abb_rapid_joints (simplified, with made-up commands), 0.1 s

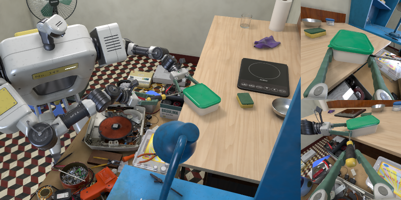R joints 95 -18 -80 92 -35 -32 -106, 350 415 57, 4 90 -44, 100 -4 -1, 28. L joints -24 24 66 123 -33 14 -124, 360 652 33, 97 1 -22, 1 -100 0, 116. Torso joints 341. Camera 1375 -150 988, -69 37 -62, 47 88 0
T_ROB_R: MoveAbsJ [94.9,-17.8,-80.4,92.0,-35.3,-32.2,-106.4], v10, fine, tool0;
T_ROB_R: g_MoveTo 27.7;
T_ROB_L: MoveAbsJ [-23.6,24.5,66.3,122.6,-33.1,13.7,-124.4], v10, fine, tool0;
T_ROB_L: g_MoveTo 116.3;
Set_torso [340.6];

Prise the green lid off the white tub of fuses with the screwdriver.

T_ROB_R: MoveAbsJ [95.0,-18.7,-80.5,90.4,-34.7,-31.7,-107.0], v80, fine, tool0;
T_ROB_R: g_MoveTo 0.0;
T_ROB_L: g_MoveTo 112.1;
